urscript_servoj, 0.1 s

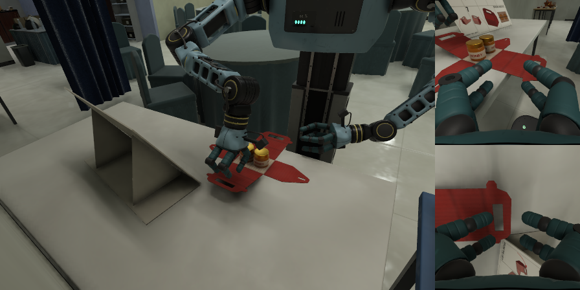R joints 61 31 -87 98 45 -77 75, 495 -91 856, 32 -3 -95, 94 -5 33, 33, tips 19 -25 109, 19 25 110, -19 25 109, -19 -24 109. L joints -43 37 -29 110 138 -33 -56, 188 28 825, 39 -91 -15, -92 -39 -3, 43, tips 18 30 131, 19 -29 131, -19 -31 132, -19 30 131. Torso joints 750. Base. Camera 889 169 1277, -67 -48 -56, -54 84 -7
servoj([1.0628, 0.5428, -1.5115, 1.7176, 0.7825, -1.3485, 1.3114]) # right
rq_move(179) # right
set_thumb([0.019, -0.025, 0.109]) # right
set_index([0.019, 0.025, 0.110]) # right
set_middle([-0.019, 0.025, 0.109]) # right
set_ring([-0.019, -0.024, 0.109]) # right
servoj([-0.7585, 0.6376, -0.5067, 1.9119, 2.4095, -0.5845, -0.9698]) # left
rq_move(157) # left
set_thumb([0.018, 0.030, 0.131]) # left
set_index([0.019, -0.029, 0.131]) # left
set_middle([-0.019, -0.031, 0.132]) # left
set_ring([-0.019, 0.030, 0.131]) # left
set_torso([0.750])
set_base([0.000, 0.000, 0.0000])

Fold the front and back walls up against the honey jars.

servoj([1.1020, 0.3506, -1.4327, 1.2825, 1.1608, -1.4339, 0.9893]) # right
set_thumb([0.019, -0.024, 0.109]) # right
set_index([0.019, 0.025, 0.109]) # right
set_ring([-0.019, -0.025, 0.109]) # right
servoj([-0.8401, 0.3628, -0.4450, 1.6004, 2.5233, -0.8872, -1.2817]) # left
set_torso([0.749])
set_base([0.000, 0.000, 0.0002])
